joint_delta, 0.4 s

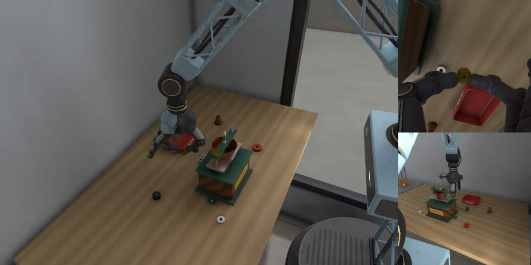R joints -5 39 6 101 -6 40 -1, 732 107 79, 0 0 -100, 97 26 0, 16, tips 0 -22 158, 30 109 169, 0 18 160, -30 108 169. Torso joints 481. Camera 366 763 767, 32 -70 -63, -93 -37 -6

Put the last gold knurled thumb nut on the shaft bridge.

R537391539583486531393485t500505497i500489506m500492496r500490506
